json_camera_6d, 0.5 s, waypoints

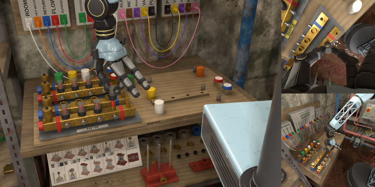R -101 -25 1042, 6 89 45, 82 21 -52, 15, tips 0 -19 175, 30 126 155, 0 19 177, -30 126 155. Camera 630, -2 -88 -48
{"arm": {"position": [-0.101, -0.025, 1.042], "rotation": [0.563, -0.407, 0.720, 0.825, 0.212, -0.524], "gripper": 0.015, "thumb": [0.000, -0.019, 0.175], "index": [0.030, 0.126, 0.155], "middle": [0.000, 0.019, 0.177], "ring": [-0.030, 0.126, 0.155]}}

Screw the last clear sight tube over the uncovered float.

{"arm": {"position": [-0.101, -0.015, 1.049], "rotation": [0.562, -0.413, 0.716, 0.824, 0.208, -0.527], "gripper": 0.000, "thumb": [0.000, 0.002, 0.166], "index": [0.030, 0.127, 0.155], "middle": [0.000, -0.013, 0.162], "ring": [-0.030, 0.127, 0.155]}}
